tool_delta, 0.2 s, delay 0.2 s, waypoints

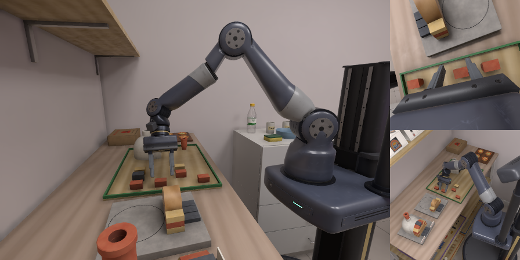R -112 271 569, 9 87 -48, -98 0 -18, 52. Base. Camera 335, 0 22 98, 100 1 0

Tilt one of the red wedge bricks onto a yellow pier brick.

R469506487498519502500 B500500500
